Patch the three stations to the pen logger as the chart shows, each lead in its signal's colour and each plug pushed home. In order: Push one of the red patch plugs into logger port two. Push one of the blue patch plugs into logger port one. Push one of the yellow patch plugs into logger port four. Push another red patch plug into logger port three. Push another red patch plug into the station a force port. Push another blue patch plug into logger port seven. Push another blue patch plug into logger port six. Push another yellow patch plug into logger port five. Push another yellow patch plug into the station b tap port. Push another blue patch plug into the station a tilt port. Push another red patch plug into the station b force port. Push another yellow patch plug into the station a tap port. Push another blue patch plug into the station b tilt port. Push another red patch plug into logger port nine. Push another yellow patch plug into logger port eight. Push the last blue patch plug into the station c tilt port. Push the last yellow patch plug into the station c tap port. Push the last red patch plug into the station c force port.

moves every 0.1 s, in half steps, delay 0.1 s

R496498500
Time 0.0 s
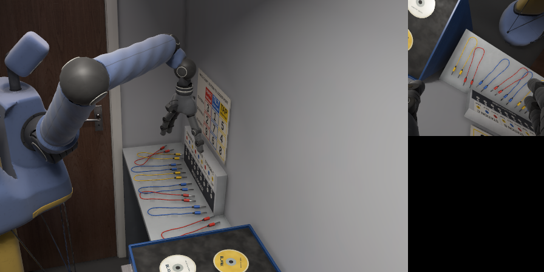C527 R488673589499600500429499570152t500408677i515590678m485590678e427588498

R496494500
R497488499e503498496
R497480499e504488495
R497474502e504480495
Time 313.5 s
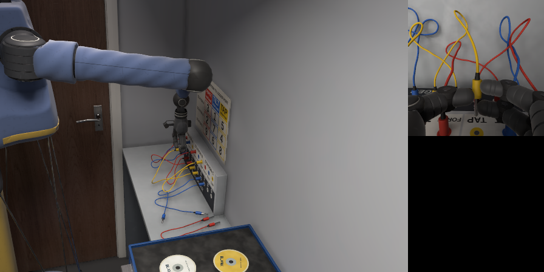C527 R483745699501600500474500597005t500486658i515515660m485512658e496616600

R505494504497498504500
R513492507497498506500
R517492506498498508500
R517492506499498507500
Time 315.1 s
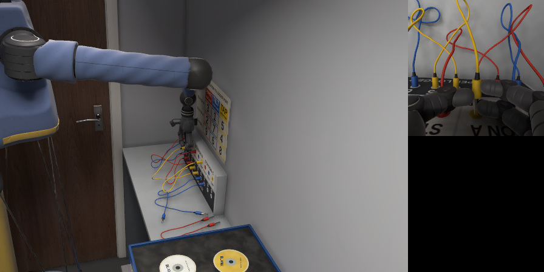C527 R491743701501600500471500596005t500486658i515515660m485512659e496615602

R507496505
hold
hold
R498498501
R496498500
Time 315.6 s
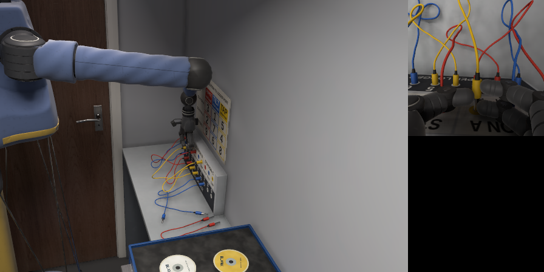C527 R492743702501600500471500596005t500486659i515515660m485512659e496615602

R495496498
Re500496500
hold
R497496502
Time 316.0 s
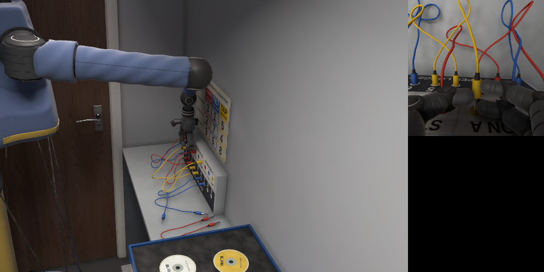C527 R492743702501600500471500596005t500486659i515515660m485512659e496614602

hold
R498496501
hold
hold
R496498500
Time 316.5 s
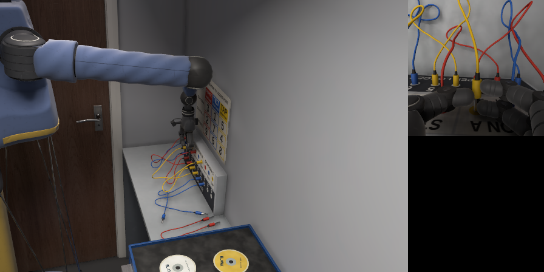C527 R492743702501600500471500596005t500486659i515515660m485512659e496614602

hold
R496498500
R496498500
hold
R498498501
R501498502
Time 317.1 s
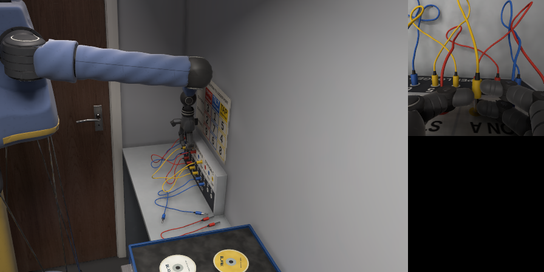C527 R492743702501600500471500596005t500486659i515515660m485512659e496614602

hold
hold
R485498497t500506497i500494498m500498500
R473498492
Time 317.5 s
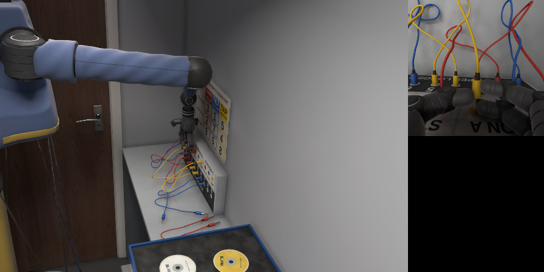C527 R491743701501600500471500596005t500486659i515515661m485512659e496614602

R467498491
R471496493
R480496497
hold
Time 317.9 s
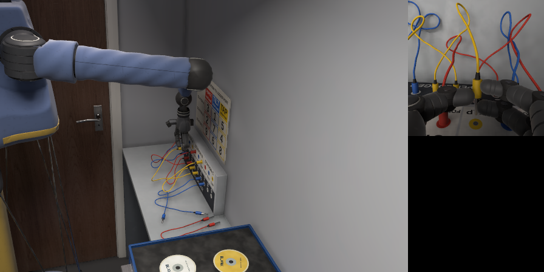C527 R485743700501600500472500596005t500486659i515515661m485512659e496615601

hold
hold
R480482509500496500500
R459466516500486500500
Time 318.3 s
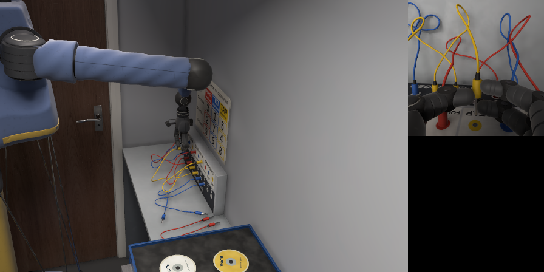C527 R483741701501600500469500595005t500486659i515515661m485512659e496614601

R433468528500464500500e497476531
R417482537500440500500e492478552
R410492540499426498500
R409500539502422499500
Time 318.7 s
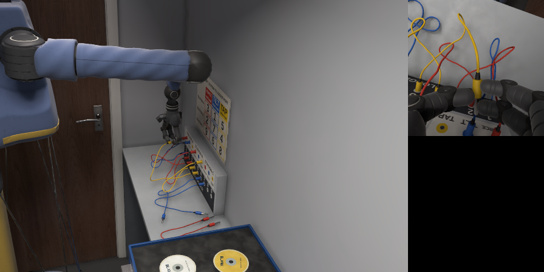C527 R465738708502600501429500571005t500486659i515515661m485512659e495609611

R409512539502420499500
R410522536502418499500e482502563
R410534536503418501500e479506566
R411542538503422501500
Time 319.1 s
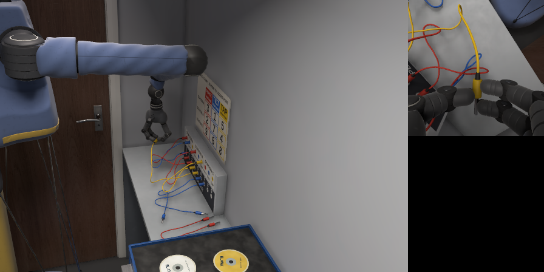C527 R448743715501600504403500523005t500486659i515515661m485512659e491609625

R416556535503428501500
R426570532503436501500
R445582524503458501500
R459588516503476501500e477560533
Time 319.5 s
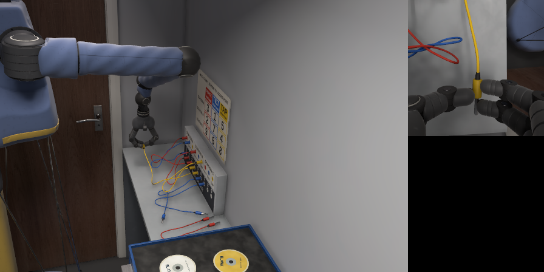C527 R433759722499600505403500477005t500486659i515515661m485512659e485619639

R473588508503488501500e478560526
R481584506
R486570503
R490554503
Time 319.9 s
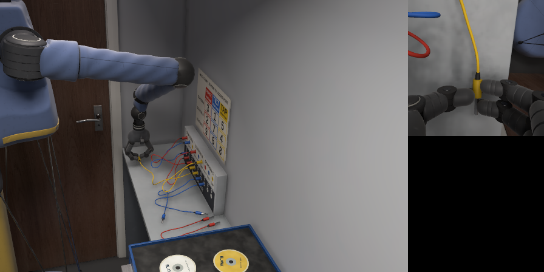C527 R428779724498600505404499472005t500487659i515515661m485512659e480631643

R494534501
R496518500
hold
hold
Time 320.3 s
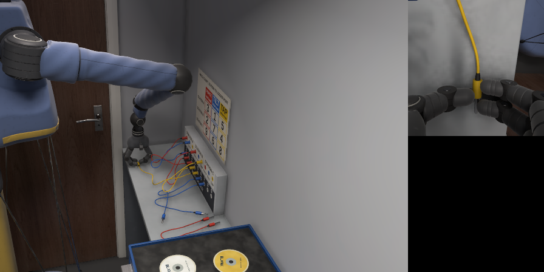C527 R427782724498600506404500472005t500486659i515515661m485512660e479635644

hold
Rt500503499i500497499m500499499
Rt500500501i500499500m500499500
Rt500498500i500502500m500502500
Rt500497500i500503500m500503500
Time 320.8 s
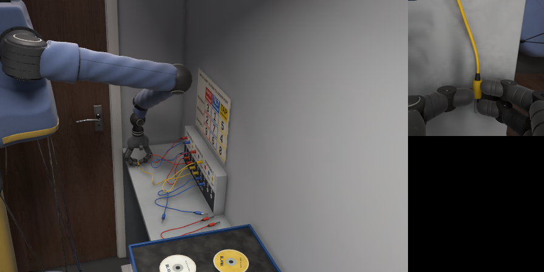C527 R427782724498600506404500472005t500486659i515515661m485512660e479635644

Rt500495500i500505500m500505500
Rt500493500i500506500m500507500
R498498501i500504499m500505500
hold
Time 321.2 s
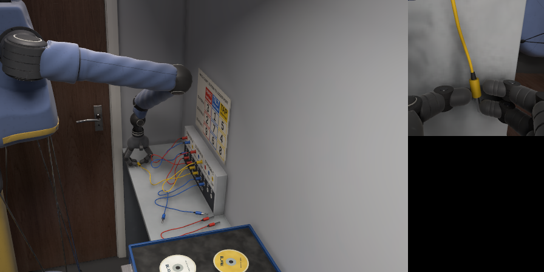C527 R427783724498600506404499472017t500480659i515520661m485518660e479635643

Ri500500499
hold
R497494499499498498500
R498488497
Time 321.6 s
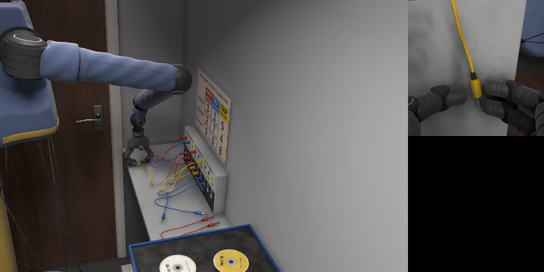C527 R427782724498600506404500472020t500478659i515521660m485520660e479635644

R499486494500498500500
R500492488500498500500
R501506490
R500522496
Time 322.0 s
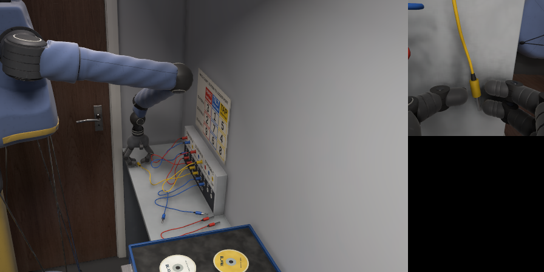C527 R428781722498600506404500471021t500478659i515521660m485520660e480634642

R497524499
hold
R498508501t500504501i500497502m500496501
hold
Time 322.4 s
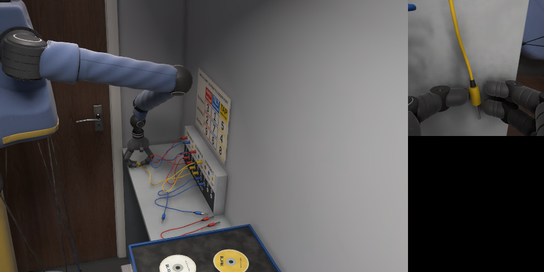C527 R428784722498600506404500471019t500478658i515520658m485520660e480636642

R497504499t500504501m500496501e499500503
R497498499502498499500t500503501i500497502m500495501
R498496501i500497501m500495500
Rt500499500i500496501m500499500
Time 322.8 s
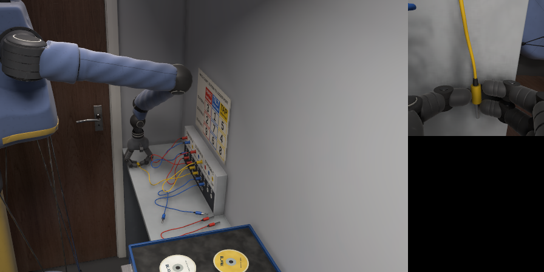C527 R428783722498600506405500470010t500483659i515517659m485515661e480635643

Ri500496501
Rt500503498i500499499m500497498
Rt500507496i500498498m500494497
Rt500508496i500498498m500493497
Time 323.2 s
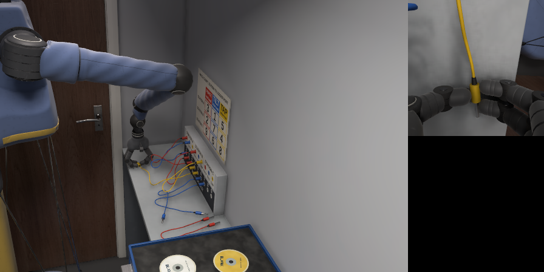C527 R428783722498600506405500470008t500483658i515514660m485514660e480635643

Rt500505498m500495498
Rt500505498i500497499m500495498
Rt500502499i500498499m500497499
Rt500500499i500499500m500499500
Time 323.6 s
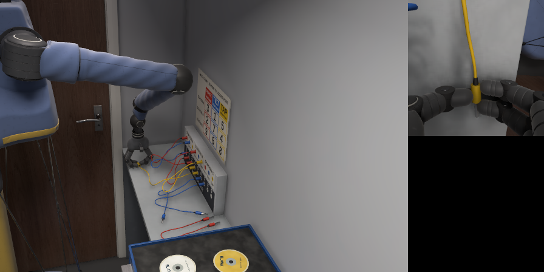C527 R428783722498600506405500470007t500484658i515514659m485513660e480635643

Rt500498500i500502500m500502500
Rt500497500i500503500m500503500
Rt500496500i500505500m500504500
Rm500504500
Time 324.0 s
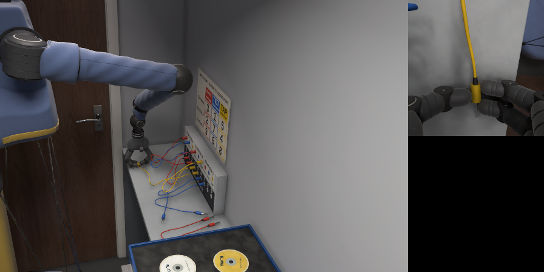C527 R428783722498600506405500470012t500482658i515516659m485515660e480635643

Rm500505500
hold
hold
hold
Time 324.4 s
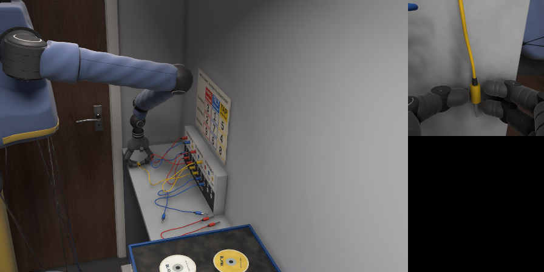C527 R428783722498600506405500470018t500479658i515519659m485520660e480635643

R497498499500498500500
R498496497500494500500
R502496495500486500500
R504496491499478498500t500499500
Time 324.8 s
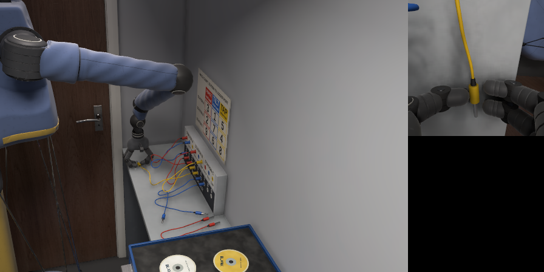C527 R428783721498600506407500465018t500479658i515519659m485520660e480634642

R502500492497480499500t500499501
R498502497498490501500i500501501
R498502501
R498500501
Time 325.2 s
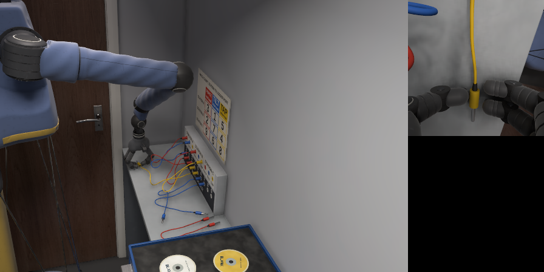C527 R429783720497600505410500456019t500478659i515520659m485520660e480633643

hold
Rt500505500i500497501m500496500
Ri500496501m500495500
Rt500505500i500496501m500495500
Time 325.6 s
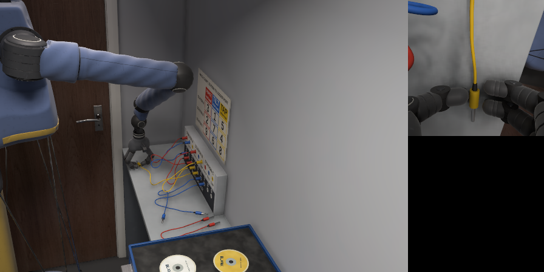C527 R429783720497600505410500456016t500481659i515518659m485519660e480633643

R498496501t500504500i500496501m500495500
R498494501i500496501m500495500
Rt500498500i500495500m500500499
Rt500502498i500498498m500498498
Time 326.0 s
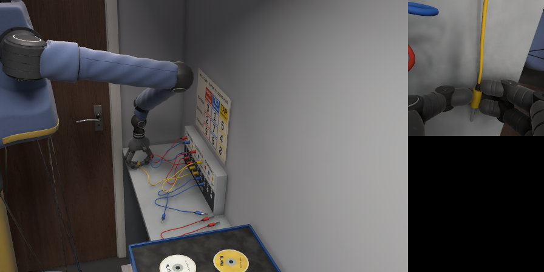C527 R429783720497600505410500456008t500484659i515514661m485514661e480632643

Rt500506496i500497497m500496497
Rt500509495i500496497m500493497
Ri500494497m500493497
Rm500493497
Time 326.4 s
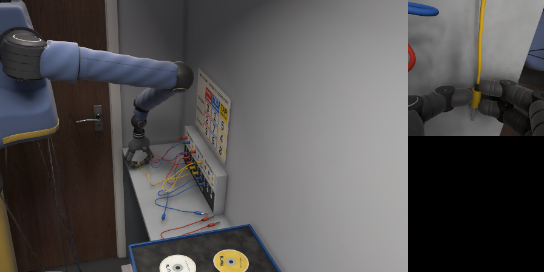C527 R429783720497600505410500456006t500485658i515513659m485513660e480632643

Rt500507496
R498494501m500493497
R502474499
R505450497
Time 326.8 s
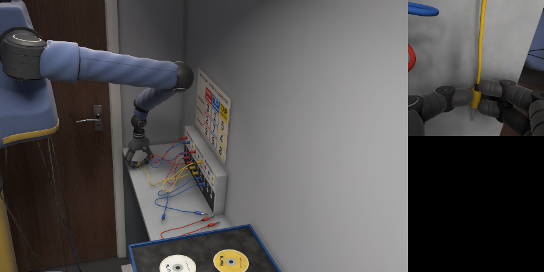C527 R429781720498600505410500456006t500485658i515513659m485513660e481631642

R507426496499500498500e513444495
R510412494497502499500e515430494
R515402490497508499500
R519406480497520499500
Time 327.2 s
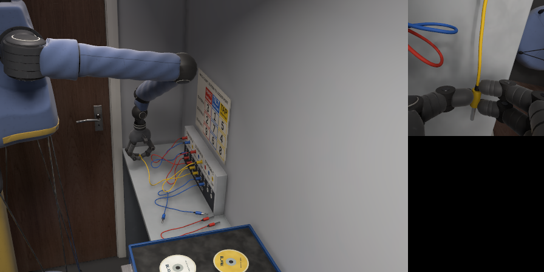C527 R432765718498600505409501458006t500485658i515513659m485513660e485617639

R528416464498542501500
R533434448501562502500
R537450438503574501500e531488412
R539462442503576501500e524490420
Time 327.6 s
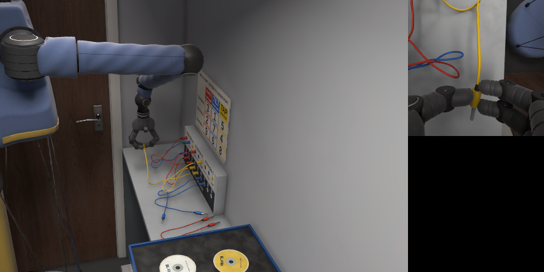C527 R440748707501600506400501500006t500485658i515513659m485513660e492610622

R547464453504576500500e521490422
R559462465503578498500
R571460479503578498500
R583456493503576496500
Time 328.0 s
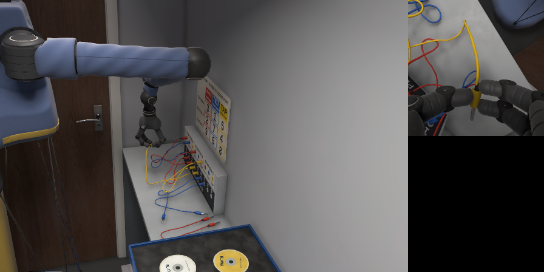C527 R454740700505600508417500556006t500485658i515513659m485513660e496608607

R590462498503574496500e507484464
R591476500503570496500e502490478
R581508498501552497500e502512483
R567538497501532497500e500530488
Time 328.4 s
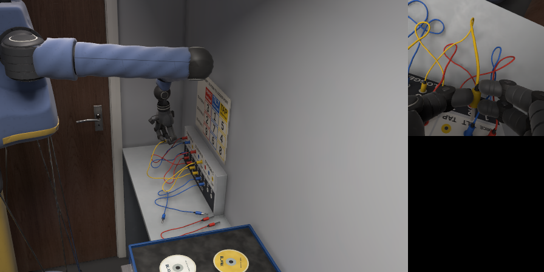C527 R474736699510599506455500589006t500485658i515513659m485513660e497606601

R545548495499514498500
R529538498
R512522500
R506504503501500497500
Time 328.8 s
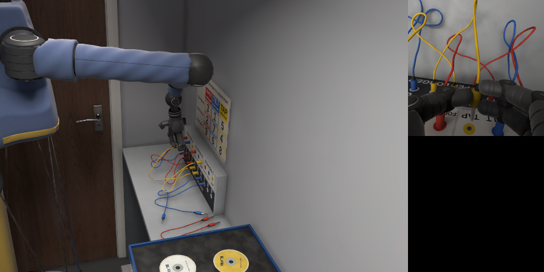C527 R482745699510599504461500592006t500485658i515513659m485513660e497612600

R504496503
R503496501
hold
R498498501
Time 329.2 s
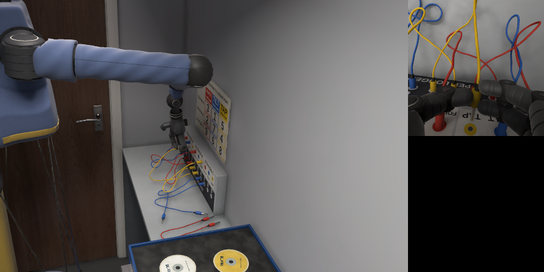C527 R483744699511599505461500592006t500485658i515513659m485513660e497611600

hold
hold
R505496504496500497500
R511494508494500497500
R514494508
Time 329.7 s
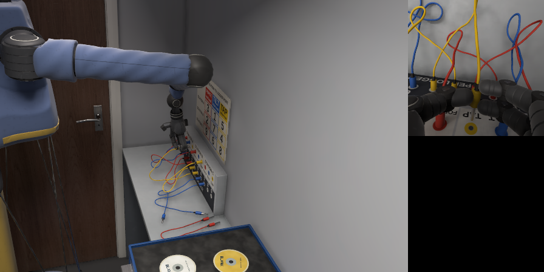C527 R484744699512599503461502592006t500485658i515513659m485513660e496611603

R516496507497500499500
R516496505
R515496506499500498500
R515496506
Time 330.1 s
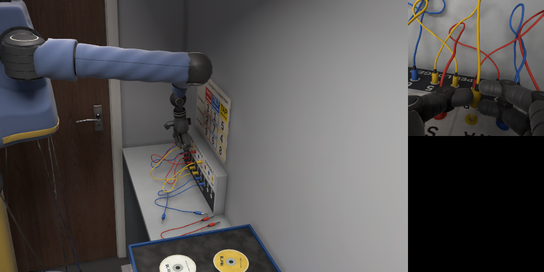C527 R488744701513599501461504592005t500485658i515513659m485513660e496611604

R516498509
R511500508
R507500505
hold
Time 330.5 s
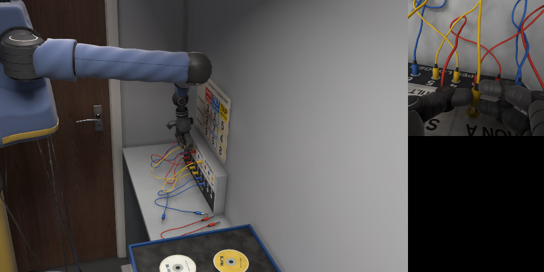C527 R490744701513599502460504592005t500485658i515512659m485512660e496611604

hold
Rt500508496
Rt500505497i500497498m500497497
Rt500499499i500503500m500502499
